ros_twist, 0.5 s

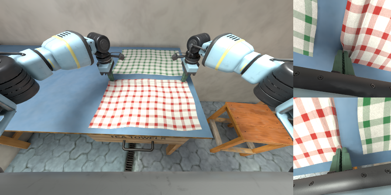R 670 -224 814, 0 1 -100, 100 0 0, 3. L 670 208 816, 1 0 -100, -100 0 -1, 2. Base. Head 0 52. Camera 217 0 1210, 62 0 -78, 0 -100 0

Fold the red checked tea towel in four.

right_twist: {linear: {x: -0.032, y: 0.002, z: 0.056}, angular: {x: 0.00, y: -0.03, z: -0.02}}
right_gripper: {position: 0.005}
left_twist: {linear: {x: -0.030, y: 0.004, z: 0.053}, angular: {x: 0.01, y: -0.03, z: 0.00}}
left_gripper: {position: 0.004}
cmd_vel: {linear: {x: 0.000, y: 0.000}, angular: {z: 0.000}}
head: {pan: 0.00, tilt: 0.00}
